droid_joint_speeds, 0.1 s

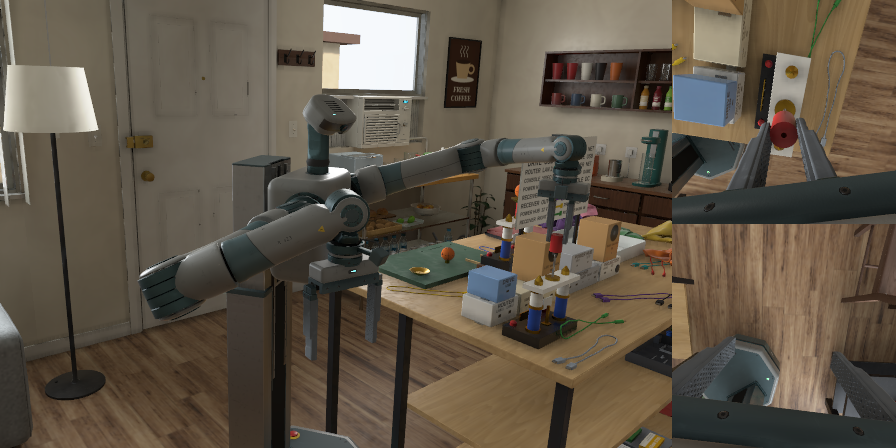R joints 109 104 -82 131 104 -113 68, 285 -545 233, 0 0 -100, -63 -78 0, 128. L joints 109 24 -95 66 -75 99 -63, 723 179 300, 0 0 -100, 96 -27 0, 33. Torso joints 657. Base. Camera 535 -1494 712, -26 93 -24, 96 28 3

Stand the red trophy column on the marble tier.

[0.00, 0.00, 0.00, 0.00, 0.00, 0.00, 0.00, 0.00, -0.06, 0.02, -0.01, 0.06, -0.04, -0.07, 0.03, 0.82, 0.000, 0.000, 0.000, 0.00]
